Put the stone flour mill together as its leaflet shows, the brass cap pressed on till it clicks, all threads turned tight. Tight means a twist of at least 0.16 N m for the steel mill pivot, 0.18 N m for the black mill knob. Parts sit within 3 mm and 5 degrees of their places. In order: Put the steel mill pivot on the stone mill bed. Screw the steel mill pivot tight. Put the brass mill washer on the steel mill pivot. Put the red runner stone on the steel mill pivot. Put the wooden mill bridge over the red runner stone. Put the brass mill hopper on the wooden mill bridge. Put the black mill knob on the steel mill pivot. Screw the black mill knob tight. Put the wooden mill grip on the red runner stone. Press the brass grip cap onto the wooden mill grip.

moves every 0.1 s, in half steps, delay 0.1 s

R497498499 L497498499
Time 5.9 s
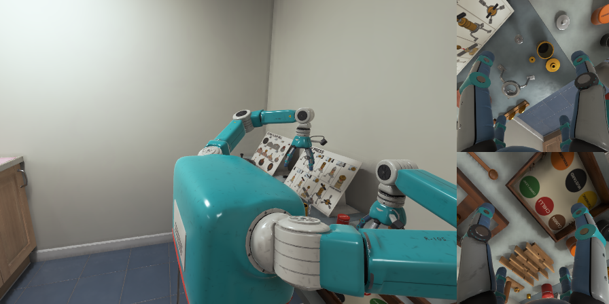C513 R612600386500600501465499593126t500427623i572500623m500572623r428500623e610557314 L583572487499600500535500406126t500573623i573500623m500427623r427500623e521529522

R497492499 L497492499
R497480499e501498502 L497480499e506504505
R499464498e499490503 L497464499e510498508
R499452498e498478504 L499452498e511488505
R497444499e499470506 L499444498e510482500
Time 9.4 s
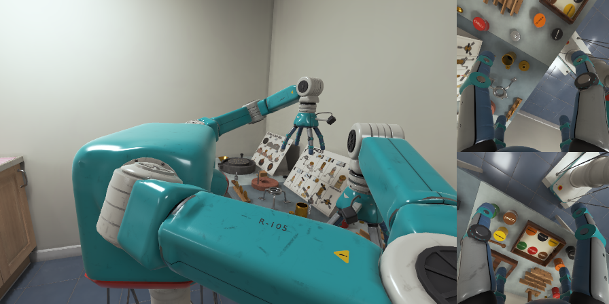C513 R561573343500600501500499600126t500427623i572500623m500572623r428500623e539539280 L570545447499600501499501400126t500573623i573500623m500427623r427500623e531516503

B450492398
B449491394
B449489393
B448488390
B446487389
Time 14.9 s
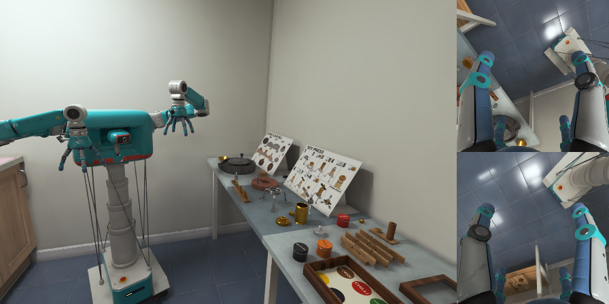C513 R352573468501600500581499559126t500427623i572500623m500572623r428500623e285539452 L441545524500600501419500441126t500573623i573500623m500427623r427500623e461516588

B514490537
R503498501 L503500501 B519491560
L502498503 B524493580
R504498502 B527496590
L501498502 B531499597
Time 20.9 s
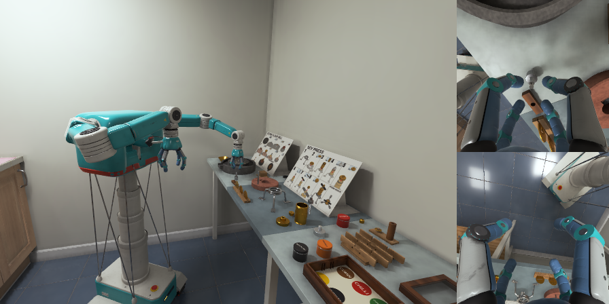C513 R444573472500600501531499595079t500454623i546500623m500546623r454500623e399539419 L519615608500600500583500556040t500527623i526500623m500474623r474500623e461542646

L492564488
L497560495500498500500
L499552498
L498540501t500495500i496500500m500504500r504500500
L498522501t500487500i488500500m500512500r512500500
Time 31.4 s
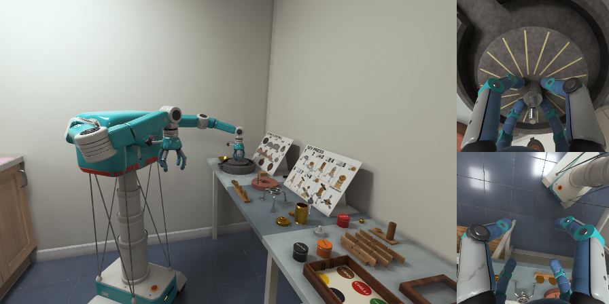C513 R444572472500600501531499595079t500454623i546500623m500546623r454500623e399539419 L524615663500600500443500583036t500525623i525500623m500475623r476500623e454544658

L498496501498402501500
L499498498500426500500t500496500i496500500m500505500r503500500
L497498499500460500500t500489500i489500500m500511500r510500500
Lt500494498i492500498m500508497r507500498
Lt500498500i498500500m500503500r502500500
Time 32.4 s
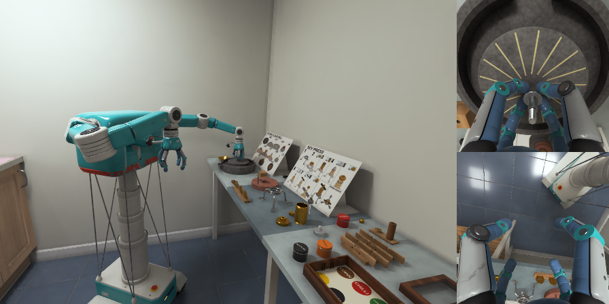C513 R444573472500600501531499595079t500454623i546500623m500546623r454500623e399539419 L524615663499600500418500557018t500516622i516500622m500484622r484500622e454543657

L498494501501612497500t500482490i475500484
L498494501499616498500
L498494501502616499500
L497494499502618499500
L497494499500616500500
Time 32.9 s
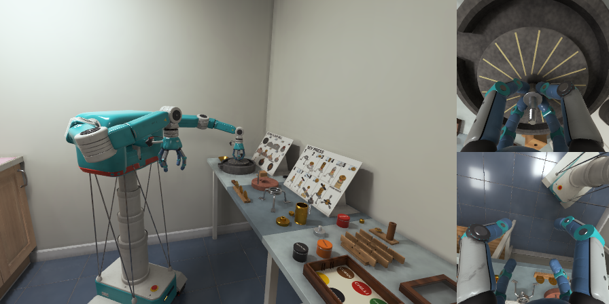C513 R444573472500600501531499595079t500454623i546500623m500546623r454500623e399539419 L524615663500600500510500599017t500515622i515500622m500484622r484500622e454544658

L497494499500616500500
L497494499501616497500
L497494499501618497500
L497494499500618500500
L497496499500618500500
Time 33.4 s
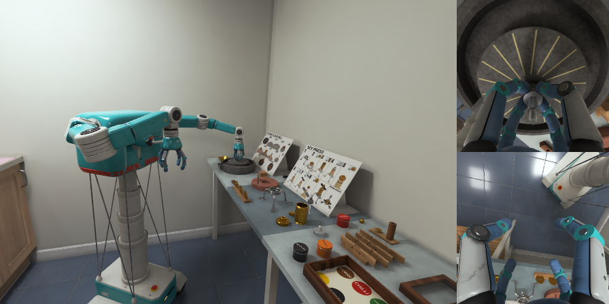C513 R444573472500600501531499595079t500454623i546500623m500546623r454500623e399539419 L524615663500600500593500536017t500515622i515500622m500485622r484500622e454545658

L497496499500616500500
L497494499501616497500
L497496499499616498500
L497496499500618500500
L497496499502618499500
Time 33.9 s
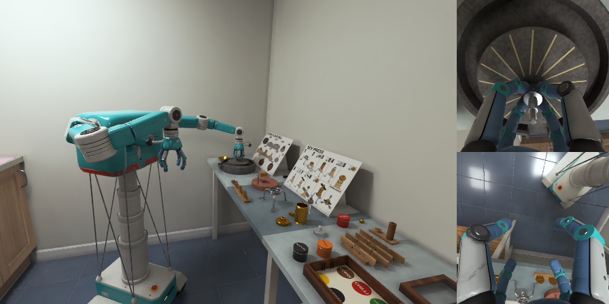C513 R444573472500600501531499595079t500454623i546500623m500546623r454500623e399539419 L524615663500600500575500434017t500515622i515500622m500485622r484500622e454546658

L497496499502618499500
L498496501500616500500
L498496501500616500500
L498496501499616498500
L498496501499616498500
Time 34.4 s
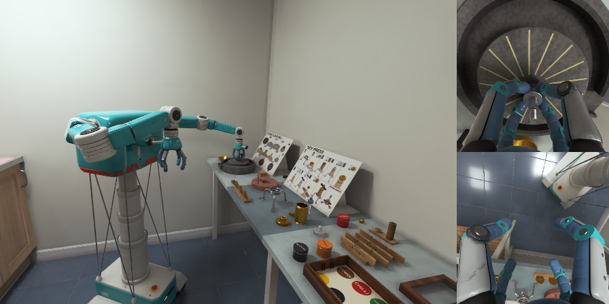C513 R444573472500600501531499595079t500454623i546500623m500546623r454500623e399539419 L524615663500600500476500403017t500515622i515500622m500485622r484500622e454546658

L498496501502616499500
L498496501502614499500
L498496501500598500500
L498496501500574500500
L498496501500542500500
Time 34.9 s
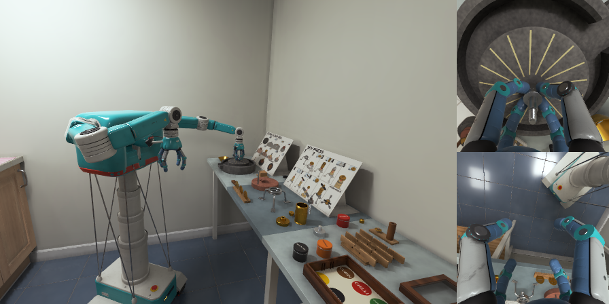C513 R444573472500600501531499595079t500454623i546500623m500546623r454500623e399539419 L524616663500600500406500467017t500515622i515500622m500485622r484500622e453547658

hold
L498494501500502500500
hold
Lt500486492i481500489m500521488r519500490
Lt500495498i493500497m500507497r507500497
L497496499499502498500t500501500i501500500m500499500r499500500
L497496499499504498500t500502500i502500500m500498500r498500500
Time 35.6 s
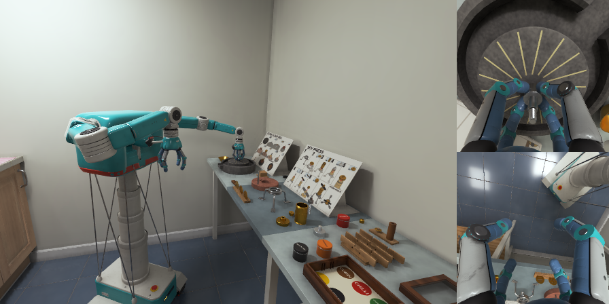C513 R444573472500600501531499595079t500454623i546500623m500546623r454500623e399539419 L524615663500600500402500479019t500516623i516500622m500484623r484500622e454547658

L497496499500498500500t500503500i503500500m500497500r497500500
L499496498500470500500t500504500i503500500m500497500r497500500
L499498498500438500500t500506500i506500500m500494500r494500500
L498498501500412500500
L498498501498394501500r496500501
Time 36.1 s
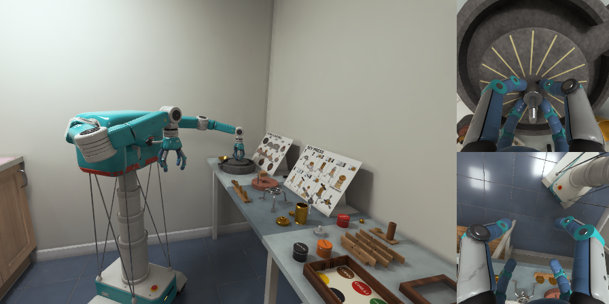C513 R444573472500600501531499595079t500454623i546500623m500546623r454500623e399539419 L524615663500600500413500450031t500522623i522500622m500478623r478500622e453547658

L498496501498386501500i502500501
L497496499500382500500
L498498501500384500500t500501500
L498498501498384501500e505496497
L499498498498384501500
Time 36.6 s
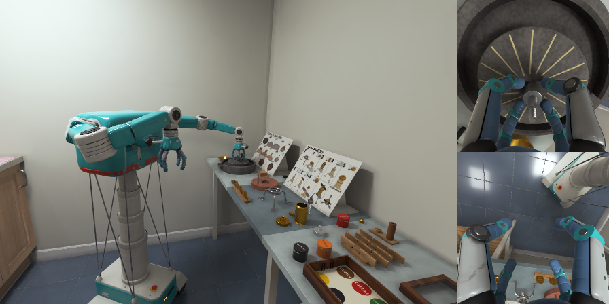C513 R444573472500600501531499595079t500454623i546500623m500546623r454500623e399539419 L524615663500600500501500400035t500524623i525500623m500476623r475500623e453546658

L500496500500382500500
L498496501500382500500
L498496501500384500500
L497498499498384501500
L499498498498384501500
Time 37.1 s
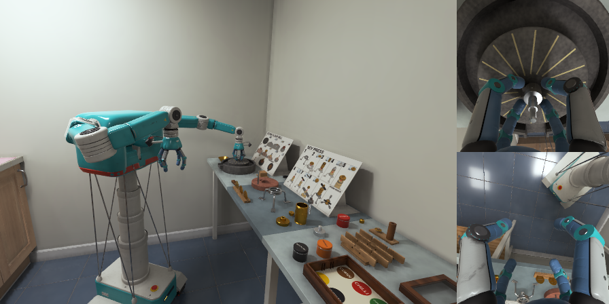C513 R444573472500600501531499595079t500454623i546500623m500546623r454500623e399539419 L524615663500600500590500456036t500525623i525500623m500476623r475500623e454545658

L498498501500384500500
L498496501500384500500
L498496501498384501500
L499496498498384501500
L499498498500384500500
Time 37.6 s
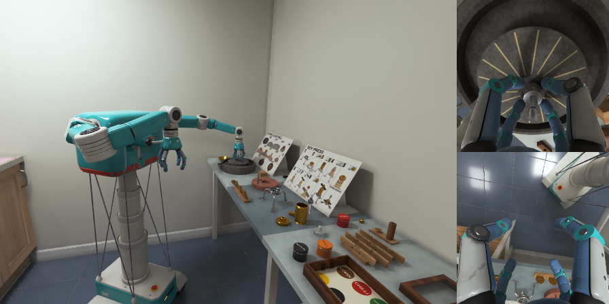C513 R444573472500600501531499595079t500454623i546500623m500546623r454500623e399539419 L524615663500600500581500559036t500525623i525500623m500476623r475500623e454545658

L498496501500384500500
L498496501498384501500
L498496501498384501500
L498498501498384501500e507492495
L498498501500382500500
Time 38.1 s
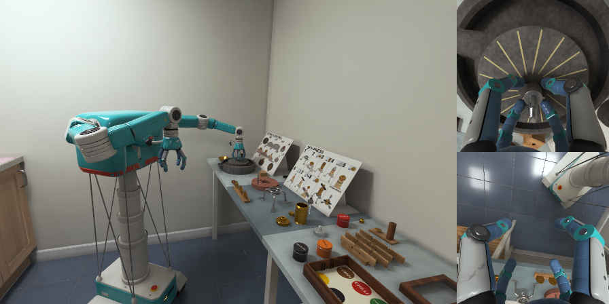C513 R444573472500600501531499595079t500454623i546500623m500546623r454500623e399539419 L524615663500600500486500599036t500525623i525500623m500476623r475500623e454545658

L498496501500382500500
L497496499498388501500
L498496501498404501500
L498498501500426500500t500497500i495500500m500504500r504500500
L499498498500458500500t500489500i489500500m500511500r511500500
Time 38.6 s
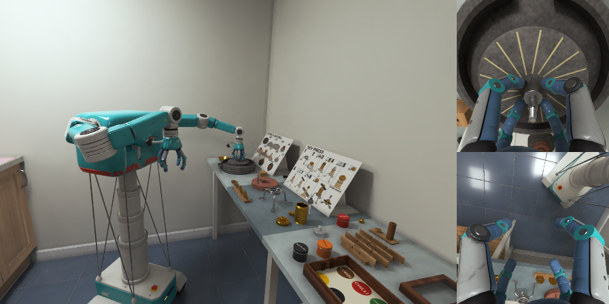C513 R444573472500600501531499595079t500454623i546500623m500546623r454500623e399539419 L524615663500600500409500542036t500525623i525500623m500476623r475500623e454543657

Lt500496499i492500498m500507498r507500498
L498498501t500499501i497500500m500502500r503500500
L498498501500508500500t500498499i496500498m500503499r504500498
L498496501500530500500t500489496i485500493m500514494r515500493
L498496501500556500500t500485493i478500488m500521489r522500489
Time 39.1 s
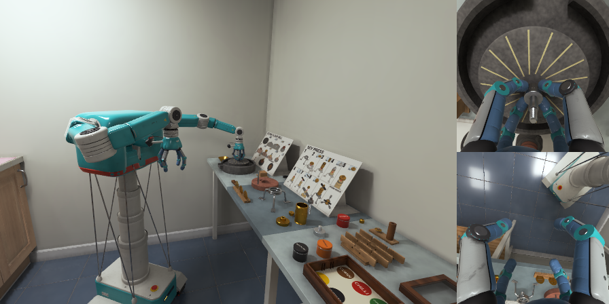C513 R444573472500600501531499595079t500454623i546500623m500546623r454500623e399539419 L524615663500600500407500536023t500519623i517500623m500483623r482500623e454543657

L498496501500584500500
L498496501502604499500m500518490r519500490
L498496501501614497500
L498496501499616498500
L498496501500616500500
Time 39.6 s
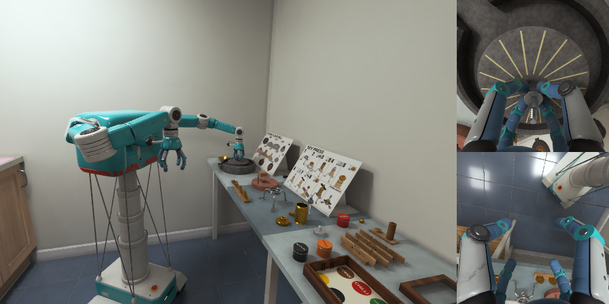C513 R444573472500600501531499595079t500454623i546500623m500546623r454500623e399539419 L524616663500600500469500595019t500517622i516500622m500484622r484500622e454544657

L500496500502616499500t500487493i479500488m500519489r520500489
L500496500502616499500
L500496500501618497500t500486493i478500487m500521488r521500488
L500496500499616498500t500484491i475500485m500523486r524500486
L500496500500616500500t500482489i473500482m500526483r526500483
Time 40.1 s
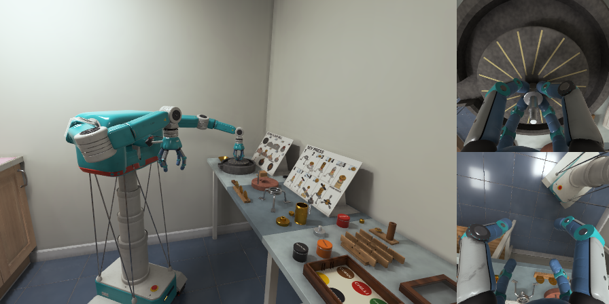C513 R444573472500600501531499595079t500454623i546500623m500546623r454500623e399539419 L524616663500600500570500572018t500516622i516500622m500485622r484500622e454545657

L500496500502616499500
L499496498501616497500t500483490
L499496498499618498500
L499496498500618500500
L499496498500616500500
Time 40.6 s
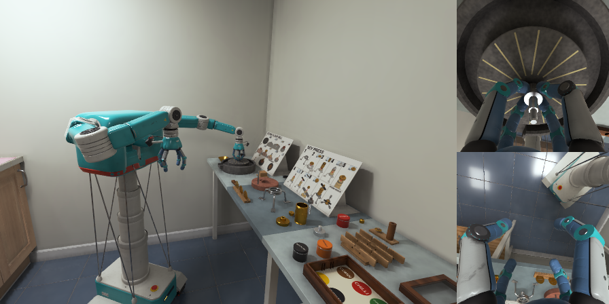C513 R444572472500600501531499595079t500454623i546500623m500546623r454500623e399539419 L524616663500600500596500471018t500516622i515500622m500485622r484500622e454545658

L499496498500616500500
L499496498499618498500
L499496498499618498500
L499496498501616497500
L497496499502616499500
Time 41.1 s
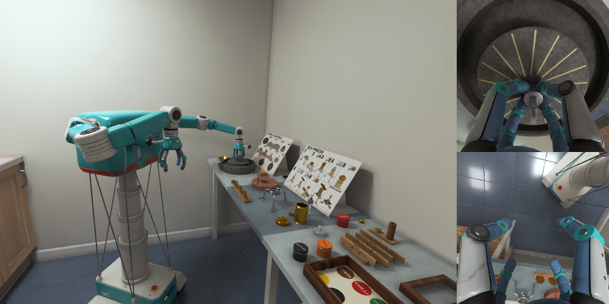C513 R444573472500600501531499595079t500454623i546500623m500546623r454500623e399539419 L524616663500600500519500402018t500516622i515500622m500485622r484500622e454546658

L497496499500616500500
L497496499500616500500
L497496499500616500500
L497496499500614500500
L497496499500598500500
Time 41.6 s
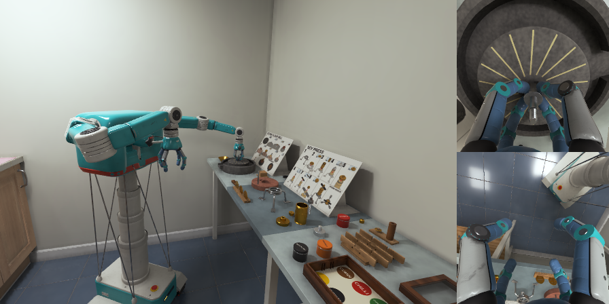C513 R444573472500600501531499595079t500454623i546500623m500546623r454500623e399539419 L524616663500600500422500438018t500516622i515500622m500485622r484500622e454547658

L497496499500574500500
L497496499500542500500
L497496499500516500500
hold
hold
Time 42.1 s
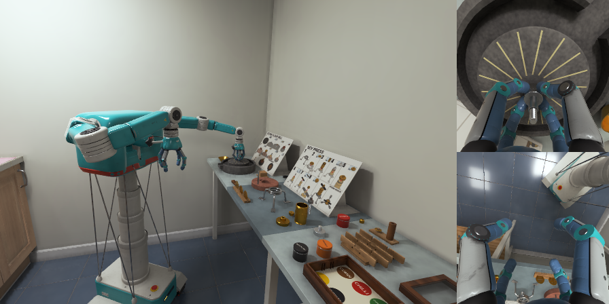C513 R444573472500600501531499595079t500454623i546500623m500546623r454500623e399539419 L524616663500600500402500480018t500516622i515500622m500485622r484500622e454547658

Lt500487493i479500488m501520488r520500488
L497496499499502498500t500495498i492500497m500507497r507500497
Lt500501500i501500500m500499500r499500500
L497496499500496500500t500502500i502500500m500498500r498500500
L498496501500470500500t500503500i503500500m500498500r498500500
L498496501500438500500t500504500i504500500m500497500r497500500
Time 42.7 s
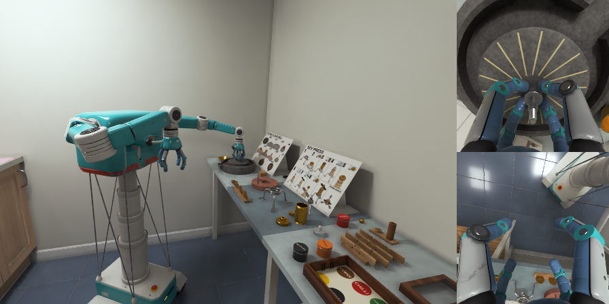C513 R444573472500600501531499595079t500454623i546500623m500546623r454500623e399539419 L524616663500600500403500476023t500518622i517500623m500482623r481500623e453547658

L498498501500412500500t500505500i506500500m500494500r495500500
L498498501500394500500r495500500
L498496501498386501500i504500500
L498496501498382501500
L500496500500382500500
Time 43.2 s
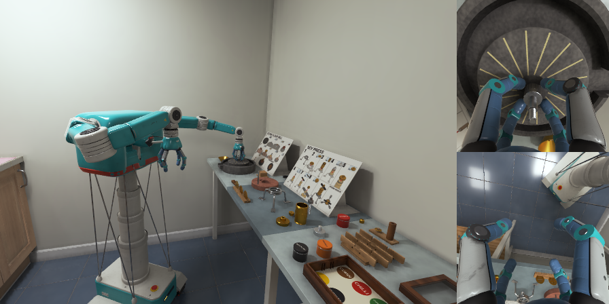C513 R444573472500600501531499595079t500454623i546500623m500546623r454500623e399539419 L524615663500600500459500409034t500524622i524500623m500476623r476500623e453547658

L500496500500384500500
L498496501500384500500
L498498501500382500500e502490499
L498498501500384500500t500501500
L498496501498384501500
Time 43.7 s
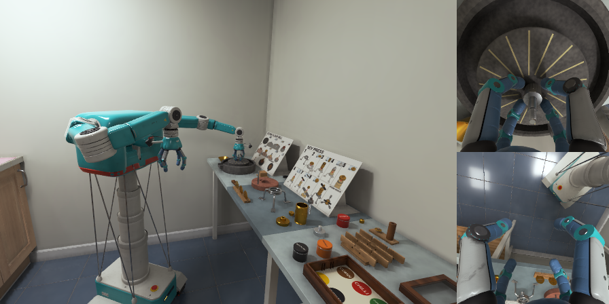C513 R444573472500600501531499595079t500454623i546500623m500546623r454500623e399539419 L524616663500600501562500421035t500524622i524500623m500476623r475500623e454546658

L497496499498384501500
L499498498500384500500
L500496500500384500500
L498496501500384500500
L498498501500382500500
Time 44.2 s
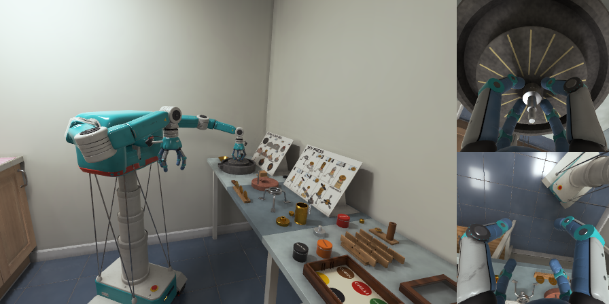C513 R444573472500600501531499595079t500454623i546500623m500546623r454500623e399539419 L524615663500600500598500519035t500525622i524500623m500476623r475500623e454545657

L498498501498384501500
L499496498498384501500
L497496499500384500500
L498498501500384500500
L498498501498384501500
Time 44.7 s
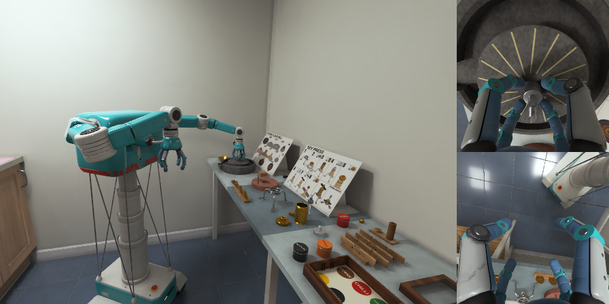C513 R444573472500600501531499595079t500454623i546500623m500546623r454500623e399539419 L524615663500600500529500596035t500525622i524500623m500476623r475500623e454544657

L499498498498382501500
L498496501500382500500
L498496501500384500500
L498496501498388501500
L499498498498404501500
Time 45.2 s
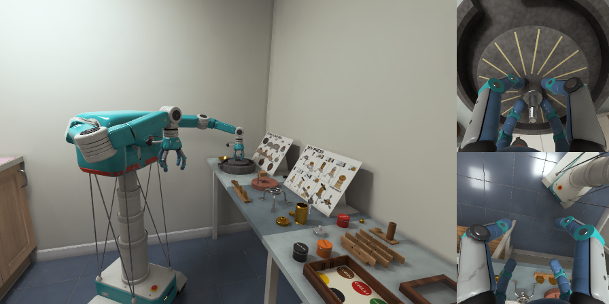C513 R444573472500600501531499595079t500454623i546500623m500546623r454500623e399539419 L524616663500600500428500570035t500525622i524500623m500476623r475500623e454544657

L499498498500426500500t500497500i497500500m500503500r504500500
L498496501500458500500t500490500i489500500m500510500r511500500
L497496502500488500500t500490500
Lt500496498i492500497m500507497r507500497
L500498500500508500500t500491495i485500492m500515492r516500491
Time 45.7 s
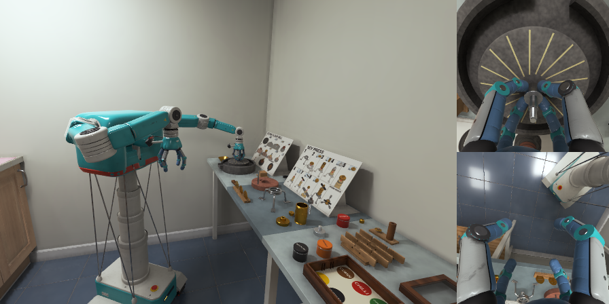C513 R444573472500600501531499595079t500454623i546500623m500546623r454500623e399539419 L524615663500600500405500532022t500518623i517500623m500483623r482500624e454544657

L500498500500530500500t500485491i478500486m500522486r523500485
L498496501500556500500t500488494i483500490m500516491r518500490
L498494501501584497500i484500491m500515492r517500491
L498494501501604497500t500490495
L498494501500614500500
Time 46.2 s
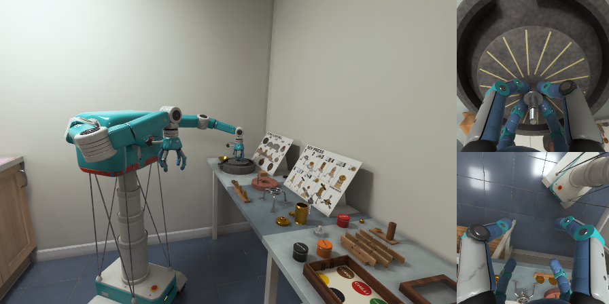C513 R444573472500600501531499595079t500454623i546500623m500546623r454500623e399539419 L524616663500600500432500573019t500517622i516500622m500485621r484500622e454544657

L500494500500616500500t500488494i483500490m500517491r518500490
L500494500502616499500t500489495i484500491m500515492r517500491
L500494500501616497500t500487493i481500489m500518490r519500489
L500496500499616498500t500486492i478500487m500521488r522500487
L500494500500616500500t500484491i476501485m500523486r524501485
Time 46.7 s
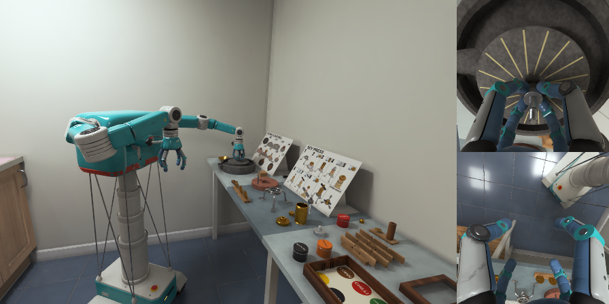C513 R444572472500600501531499595079t500454623i546500623m500546623r454500623e399539419 L524616663500600500533500595019t500516622i516500622m500485621r484500622e454545657

L500494500502618499500
L500494500501618497500
L500494500499616498500i476501485
L500494500499616498500
L500494500501616497500
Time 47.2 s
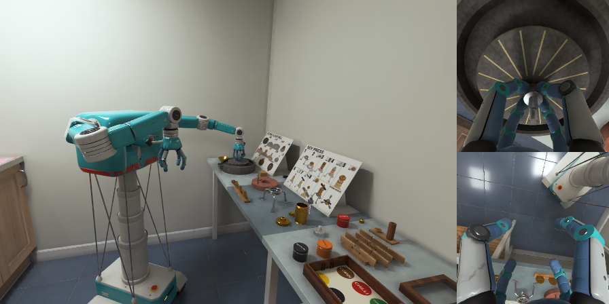C513 R444572472500600501531499595079t500454623i546500623m500546623r454500623e399539419 L524616663499600500599501515018t500516621i516500622m500485621r484500622e454546657

L499494498501616497500
L499494498500616500500
L499494498500618500500t500487493i480501488m500519489r520501489
L499494498499618498500t500490495i484501491m500515492r516501492
L499494498499616498500t500488493i481501489m500518490r519501490
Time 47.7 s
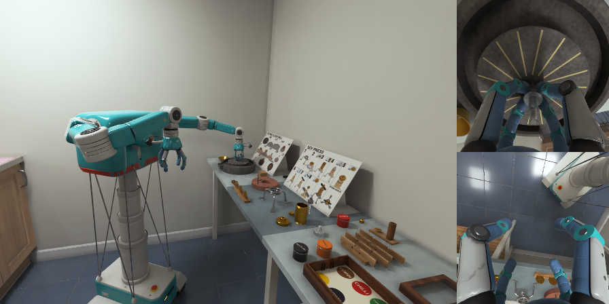C513 R444573472500600501531499595079t500454623i546500623m500546623r454500623e399539419 L524616663500600500559500419018t500516622i516500622m500485621r484500622e454546658

L499496498500616500500t500486492i479501487m500521488r522501487
L499496498502616499500t500484491i476501485m500523486r524501485
L499496498501616497500i477501485r524501485
L499496498499618498500i477501485r524501485
L499494498500616500500i477501485r524501485
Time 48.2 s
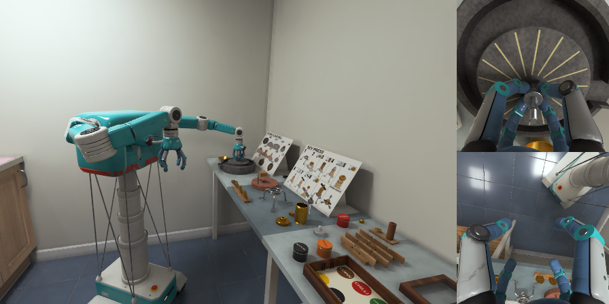C513 R444573472500600501531499595079t500454623i546500623m500546623r454500623e399539419 L524616663500600500456500410018t500516622i515500622m500485621r484500622e453547658

L499496498500614500500
L497496499500598500500
L497494499502574499500
L497494499500542500500t500487492i480501488m500519489r521501488
Lt500490494i485501491m500515492r516501491
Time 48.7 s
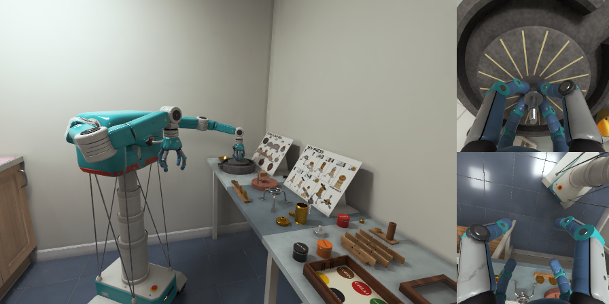C513 R444573472500600501531499595079t500454623i546500623m500546623r454500623e399539419 L524616663500600500403500476018t500516622i515500622m500485621r484500622e453548658

L497494499500502500500i484501491r516501491
Li484501491r516501491
Lt500492496i488501494m500512494r513501494
L497494499500502500500t500497499i496500498m500504498r505500498
Lt500501500i501500500m500499500r499500500
L497496499500502500500t500502500i502500500m500498500r498500500
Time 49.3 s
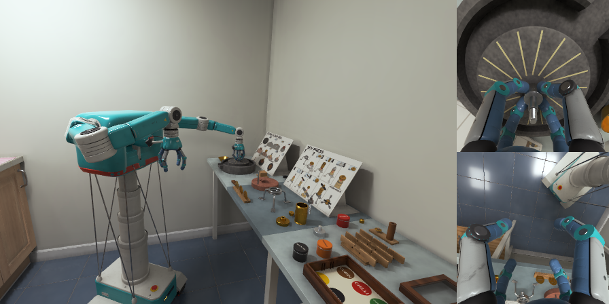C513 R444573472500600501531499595079t500454623i546500623m500546623r454500623e399539419 L524616663500600500402500479020t500517622i516500622m500483622r483500622e454548658

L497496499499498498500t500503500i503500500m500497500r497500500
L498496501500472500500t500503500i503500500r497500500
L498498501500442500500t500502500m500498500
L500498500500416500500t500502500i504500500m500497500r497500500
L498498501500400500500t500502501i504500501m500496501
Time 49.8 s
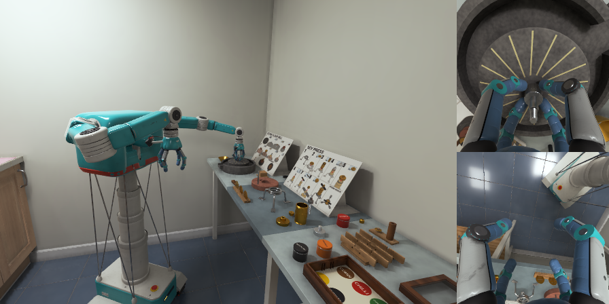C513 R444573472500600501531499595079t500454623i546500623m500546623r454500623e399539419 L524616663500600500412500452027t500521622i520500622m500480622r479500622e453547658

L498496501498394501500t500503501r497500501e499492498
L498496501498392501500i502500501m500497501
L498496501500392500500
L497498499500392500500i501500500r499500500
L498498501500392500500
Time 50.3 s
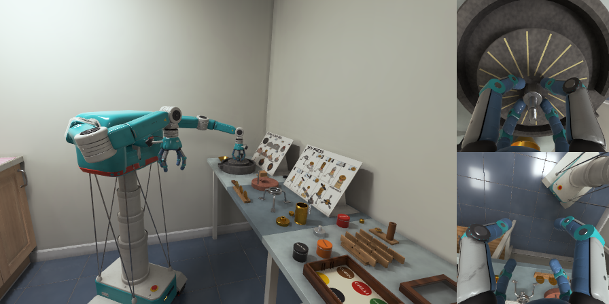C513 R444573472500600501531499595079t500454623i546500623m500546623r454500623e399539419 L524616663500600500493500400035t500524623i524500623m500476623r476500623e454546658

L498498501500390500500t500501500i501500500
L500496500500390500500
L498496501498392501500
L497496499498392501500
L498498501500392500500
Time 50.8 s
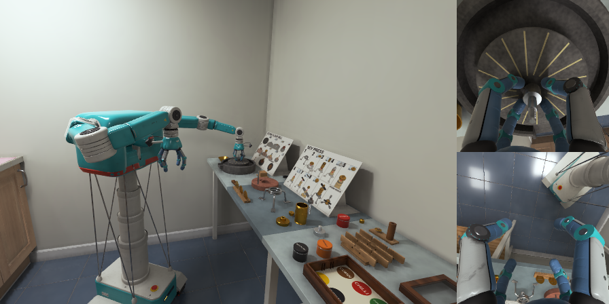C513 R444573472500600501531499595079t500454623i546500623m500546623r454500623e399539419 L524616663500600500581500442036t500525623i525500623m500476623r475500623e454546657

L498498501500392500500
L498498501500392500500
L498496501500390500500
L497496499498390501500
L497496499498392501500
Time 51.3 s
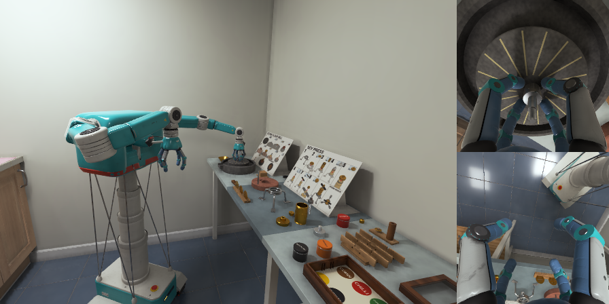C513 R444573472500600501531499595079t500454623i546500623m500546623r454500623e399539419 L524616663500600500592500539036t500525623i525500623m500476623r475500623e454546658

L500498500500396500500
L500498500500410500500
L498496501500430500500t500497500i496500500m500504500r504500500
L498496501500462500500t500489500i489500500m500511500r511500500
Lt500495498i492500497m500508497r508500497
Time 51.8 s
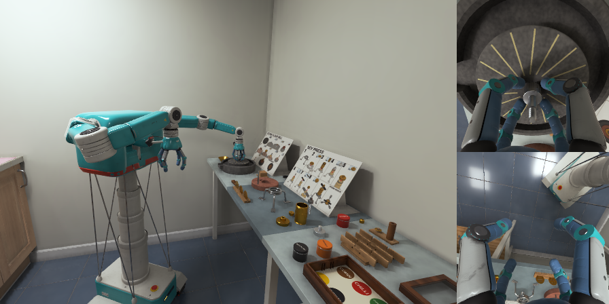C513 R444573472500600501531499595079t500454623i546500623m500546623r454500623e399539419 L524616663500600500536500593032t500523623i523500623m500477623r477500623e454545657

Lt500499500i497500500m500502500r503500500
L497498499500508500500t500499500i498500499m500502499r502500499
L498496501500528500500t500491497i486500494m500513495r512500495
L498496501500550500500t500483492i476500487m500523487r523500487
L500496500500576500500t500487493i479500489m500520489r520500489
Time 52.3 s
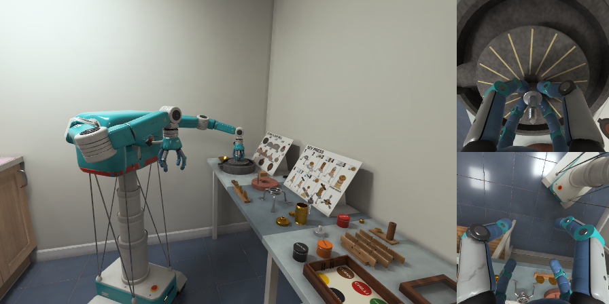C513 R444573472500600501531499595079t500454623i546500623m500546623r454500623e399539419 L524616663500600500547500588019t500517622i517500622m500484622r484500622e454545657

L500496500500596500500t500488494i481500490m500518490r518500490
L498494501501604497500i480500488m500520489r519500489
L498494501501608497500t500486492i477500486m500522487r522500487
L500494500500608500500t500487493i479500488m500520489r520500489
L500494500500606500500t500486492i477500487m500522487r522500487
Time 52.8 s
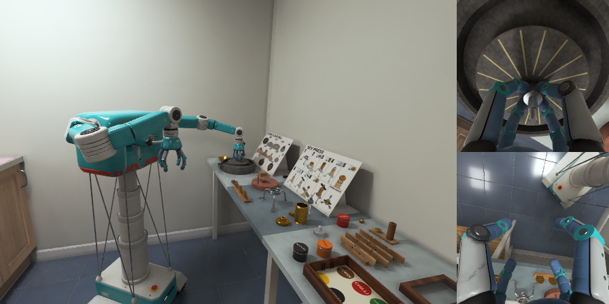C513 R444573472500600501531499595079t500454623i546500623m500546623r454500623e399539419 L524616663500600500599500516018t500516622i516500622m500485622r485500622e454546658

L500494500499606498500t500487494i479500489m500520489r520500489
L500494500501606497500t500486493i477500487m500522487r522500487
L500494500501608497500t500484491i475500484m500525484r524500484
L500496500499606498500t500483490i474500483m500526483r526500483
L500496500500606500500
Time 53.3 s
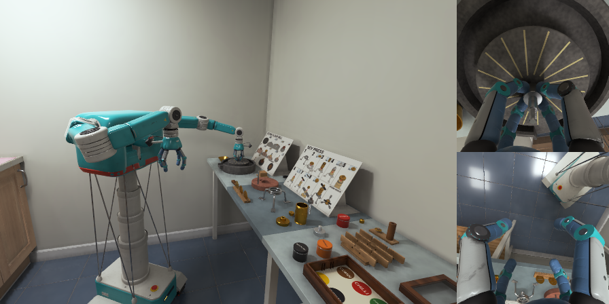C513 R444573472500600501531499595079t500454623i546500623m500546623r454500623e399539419 L524616663500600500567500426017t500516622i516500622m500485622r485500622e454547658

L500494500502608499500
L500494500501608497500
L500496500499604498500
L499496498500592500500
L499496496500572500500t500480489i475500484m500523485r526500483
